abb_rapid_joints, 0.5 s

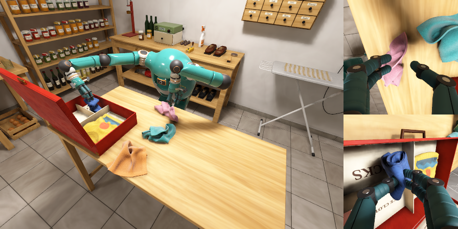R joints 115 58 -61 42 120 -94 -75, 679 -220 107, 0 61 -79, 1 79 61, 3, tips 0 -10 145, 12 11 147, -12 10 147. L joints 113 88 -53 114 -69 106 48, 443 273 140, -1 -1 -100, 99 -17 -1, 35, tips 0 27 145, 12 -25 147, -12 -26 147. Torso joints 328. Base. Camera 1174 658 714, -68 -37 -63, -51 86 5
T_ROB_R: MoveAbsJ [114.6,58.1,-61.0,42.0,120.0,-93.5,-75.1], vmax, fine, tool0;
T_ROB_R: g_MoveTo 2.7;
T_ROB_R: Set_thumb [0.0,-9.5,145.1];
T_ROB_R: Set_index [11.5,10.8,146.8];
T_ROB_R: Set_middle [-11.5,9.7,147.2];
T_ROB_L: MoveAbsJ [113.3,88.2,-53.1,114.4,-68.9,106.2,48.2], vmax, fine, tool0;
T_ROB_L: g_MoveTo 34.8;
T_ROB_L: Set_thumb [0.0,26.6,145.2];
T_ROB_L: Set_index [11.5,-25.0,146.9];
T_ROB_L: Set_middle [-11.5,-25.5,146.7];
Set_torso [328.3];
Set_base [0.0,0.0,0.0];

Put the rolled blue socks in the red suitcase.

T_ROB_R: MoveAbsJ [115.8,57.9,-63.4,41.0,115.5,-95.1,-76.4], vmax, fine, tool0;
T_ROB_R: g_MoveTo 0.0;
T_ROB_R: Set_thumb [0.0,5.3,138.1];
T_ROB_R: Set_index [11.5,-0.3,142.6];
T_ROB_R: Set_middle [-11.5,-3.8,141.3];
T_ROB_L: g_MoveTo 34.6;
T_ROB_L: Set_thumb [0.0,26.9,145.2];
T_ROB_L: Set_index [11.5,-24.8,146.9];
T_ROB_L: Set_middle [-11.5,-25.6,146.7];
Set_base [-0.1,0.0,0.0];
